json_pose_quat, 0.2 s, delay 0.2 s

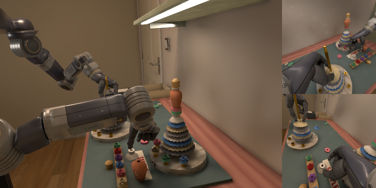R 492 -214 914, -31 29 -91, 68 74 0, 20, tips 15 22 124, 15 71 125, 6 43 74, -10 40 66, -22 39 59. L 425 15 992, -7 -46 -89, -98 17 -1, 9, tips 15 -29 124, 15 -61 126, 6 -45 66, -10 -42 59, -22 -41 53. Base. Camera 422 -805 1245, 16 95 -27, 98 -19 -7
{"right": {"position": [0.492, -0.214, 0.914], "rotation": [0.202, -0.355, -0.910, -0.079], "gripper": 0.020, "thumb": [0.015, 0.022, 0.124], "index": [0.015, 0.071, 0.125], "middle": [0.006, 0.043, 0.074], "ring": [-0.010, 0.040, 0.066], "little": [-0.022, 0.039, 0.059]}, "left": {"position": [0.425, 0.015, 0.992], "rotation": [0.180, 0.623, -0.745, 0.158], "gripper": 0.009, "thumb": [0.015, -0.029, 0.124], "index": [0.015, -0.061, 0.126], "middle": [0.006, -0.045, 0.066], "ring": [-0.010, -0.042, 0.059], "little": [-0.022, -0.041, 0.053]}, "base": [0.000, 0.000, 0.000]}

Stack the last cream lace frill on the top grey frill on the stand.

{"right": {"thumb": [0.016, 0.022, 0.124], "middle": [0.006, 0.044, 0.074], "ring": [-0.010, 0.041, 0.065], "little": [-0.021, 0.039, 0.059]}, "left": {"position": [0.425, 0.016, 0.985], "rotation": [0.179, 0.626, -0.742, 0.159], "gripper": 0.000, "thumb": [0.015, -0.030, 0.123], "index": [0.016, -0.059, 0.125], "little": [-0.021, -0.041, 0.053]}}
